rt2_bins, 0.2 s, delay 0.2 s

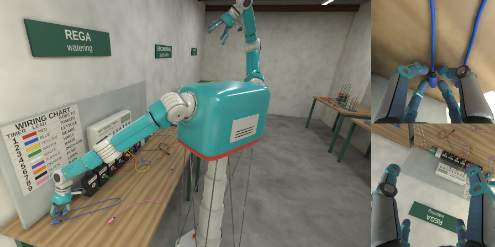R 286 -184 876, 57 28 -77, -26 95 15, 126, tips 0 -73 123, 72 0 123, 0 72 123, -72 0 123. L 330 726 16, 5 23 -97, -81 -56 -17, 25, tips 0 18 123, 20 0 123, 0 -20 123, -20 0 123. Base. Camera -561 677 777, 73 -58 -36, -60 -80 5

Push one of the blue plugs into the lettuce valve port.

0 128 128 128 128 128 128 0 128 128 128 128 128 128 128 128 128 128 128 128 128 127 127 128 128 128 233 128 126 128 126 128 128 128 130 128 130 128 128 128 128 128
